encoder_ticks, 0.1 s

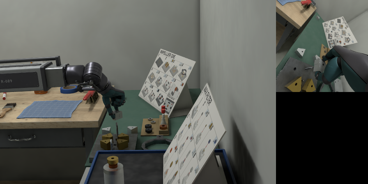R joints 41 92 51 35 -73 -85, 562 -306 1025, 14 -18 -97, 82 58 1, 13, tips 15 22 122, 15 67 123, 7 32 71, -8 28 65, -17 31 57. Torso joints 700. Base. Camera -192 -1687 1573, 51 81 -28, 84 -54 -4
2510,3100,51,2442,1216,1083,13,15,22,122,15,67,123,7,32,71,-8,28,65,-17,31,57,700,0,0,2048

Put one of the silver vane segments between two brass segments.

2565,3076,88,2479,1096,887,0,17,43,116,18,48,118,7,32,70,-8,28,64,-17,31,57,700,0,0,2048
